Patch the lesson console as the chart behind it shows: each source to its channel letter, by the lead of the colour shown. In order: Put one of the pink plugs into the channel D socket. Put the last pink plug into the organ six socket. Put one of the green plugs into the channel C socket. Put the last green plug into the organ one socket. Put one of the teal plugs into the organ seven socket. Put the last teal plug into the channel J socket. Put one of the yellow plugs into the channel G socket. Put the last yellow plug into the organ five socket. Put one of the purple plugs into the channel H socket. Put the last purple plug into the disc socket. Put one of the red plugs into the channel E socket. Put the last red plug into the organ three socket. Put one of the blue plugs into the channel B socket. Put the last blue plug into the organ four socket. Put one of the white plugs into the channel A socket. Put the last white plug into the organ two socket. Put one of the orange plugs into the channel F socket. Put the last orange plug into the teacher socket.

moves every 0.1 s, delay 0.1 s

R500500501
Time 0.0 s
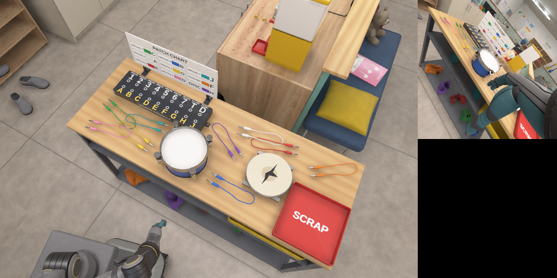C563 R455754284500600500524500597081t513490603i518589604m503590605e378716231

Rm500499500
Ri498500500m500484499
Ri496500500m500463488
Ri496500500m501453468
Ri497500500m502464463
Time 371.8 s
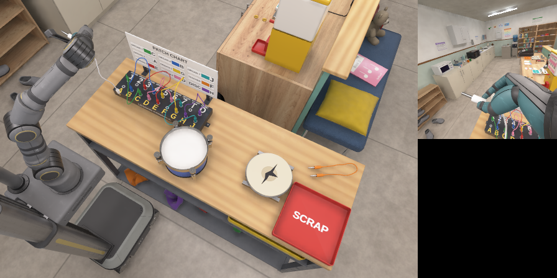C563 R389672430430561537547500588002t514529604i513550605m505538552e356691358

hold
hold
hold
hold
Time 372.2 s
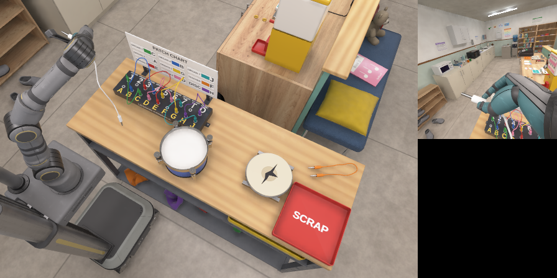C563 R389672430430561537547500589002t514529604i513549605m505538552e356691358

R504509496500499499500
R507520491499498499500
R510531486499496498500
R512538483499495497500
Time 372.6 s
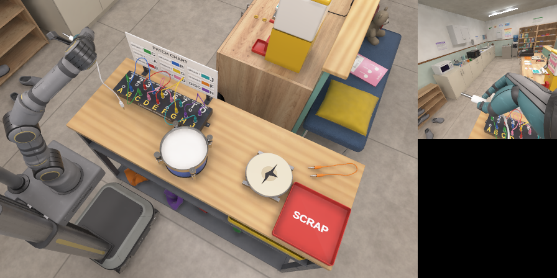C563 R390674429430561536546500589002t514529604i513549605m505538552e355691358

R514545480499494497500t501513495i502487494
R515551478498494496500t501515494i503484493
R515555477497493495500t501518493i503482492
R514556479497493493500t502520492i504480491
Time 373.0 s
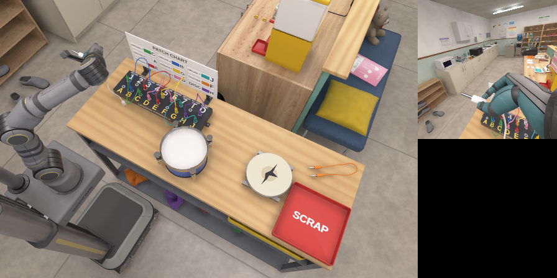C563 R394688423430564532541500591002t514529604i514549605m505538552e352690355

R512554484496493491500t503522490i502478488
R509552491496493489500t506524489i501478488
R504548501495494486500
R500544512494495483500i504479489
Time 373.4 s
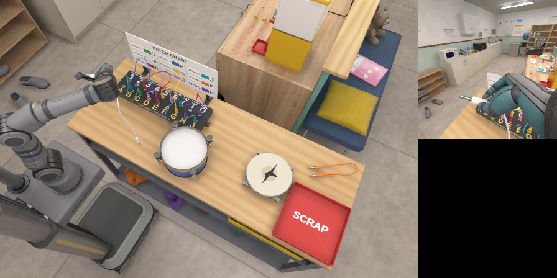C563 R398706417433571524533500594001t512529604i514547604m505538552e351690355

R495539524493498480500
R492534536492500478500
R490528546492502477500
R488524554492504476500
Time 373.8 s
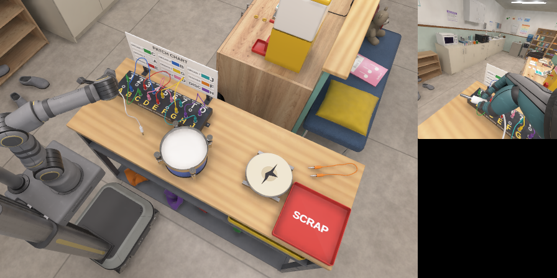C563 R398720423448584516530500595000t513530604i514547604m505538552e347689354

R487522559492505476500
R486521561492506476500
R487523561492506477500
R487525560492506477500
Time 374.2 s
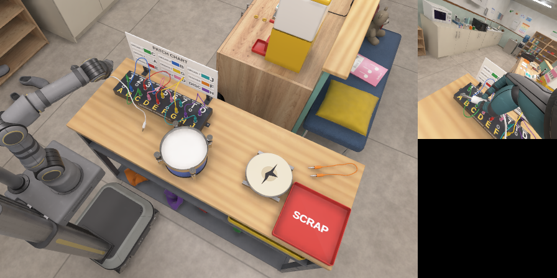C563 R395728440472596509534501594000t513530604i514548604m505538552e346689356

R487530557492506477500
R487533554492506477500
R488539550491506477500
R488543548491505477500
